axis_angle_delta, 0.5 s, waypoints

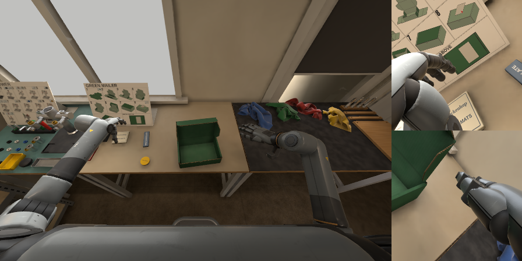R 471 -283 993, 10 3 -99, 90 42 10, 28, tips 58 103 74, 33 143 97, 6 152 102, -22 144 97. L 598 453 927, -1 -1 -100, -100 -6 1, 96, tips 17 22 117, 30 -115 118, 6 -117 119, -19 -116 116. Base. Head 0 52. Camera 125 0 1548, 62 0 -79, 0 -100 0

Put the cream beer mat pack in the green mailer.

right position: 0.0 0.0 0.0; rotation: 0.30 0.27 0.91 0.1; thumb: 0.0 0.0 0.0; index: 0.0 0.0 0.0; middle: 0.0 0.0 0.0; ring: 0.0 -0.1 0.1
left position: 4.2 5.8 -0.3; rotation: 0.31 -0.39 0.87 1.5; thumb: 0.0 0.1 0.0; index: 0.0 0.0 0.0; middle: 0.0 -0.1 0.0; ring: 0.0 0.0 0.0
base: 0.0 0.0 0.0
head: -0.1 0.0
